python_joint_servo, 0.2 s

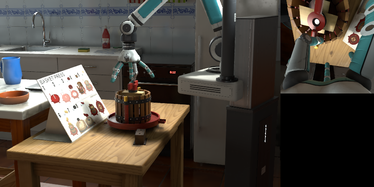R joints -28 12 120 0 48 48, 447 206 208, 0 1 -100, 94 -34 0, 116, tips 0 -30 146, 111 -36 130, 50 68 147, -49 68 147, -110 -36 130. Torso joints 678. Base. Camera -782 1650 578, 61 -76 -23, -78 -62 -2
arm.servo_j([-0.484, 0.203, 2.103, 0.007, 0.830, 0.831])
arm.gripper.move(0.116)
arm.move_thumb(0.000, -0.030, 0.146)
arm.move_index(0.111, -0.036, 0.130)
arm.move_middle(0.050, 0.068, 0.147)
arm.move_ring(-0.049, 0.068, 0.147)
arm.move_little(-0.110, -0.036, 0.130)
torso.move(0.678)
base.move(0.000, 0.000, 0.000)

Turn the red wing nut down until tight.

arm.servo_j([-0.525, 0.142, 2.185, 0.000, 0.814, 0.817])
arm.gripper.move(0.117)
arm.move_thumb(0.000, -0.031, 0.146)
arm.move_index(0.111, -0.036, 0.129)
arm.move_middle(0.049, 0.067, 0.147)
arm.move_ring(-0.049, 0.067, 0.147)
arm.move_little(-0.111, -0.036, 0.129)
